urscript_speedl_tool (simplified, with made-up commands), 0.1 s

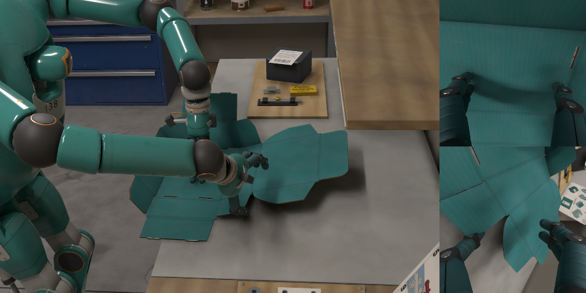R 30 743 1138, 39 69 61, 34 -73 60, 92, tips 0 -57 145, 12 53 147, -12 53 147. L -88 786 1331, 0 100 -1, 15 1 99, 126, tips 0 77 145, 12 -75 146, -12 -75 146. Base. Camera 1602, -3 49 87, 100 6 0

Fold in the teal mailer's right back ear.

right: speedl(in_tool([0.050, 0.077, -0.053, 0.00, 0.00, 0.00]), a=5)
right: rq_move(73)
right: set_thumb([0.000, 0.000, 0.000])
right: set_index([0.000, 0.000, 0.000])
right: set_middle([0.000, 0.000, 0.000])
left: speedl(in_tool([0.000, 0.000, 0.000, 0.00, 0.00, 0.00]), a=5)
left: rq_move(13)
left: set_thumb([0.000, -0.010, 0.001])
left: set_index([0.000, 0.000, 0.000])
left: set_middle([0.000, 0.018, 0.003])
set_base([0.000, 0.000, 0.00])
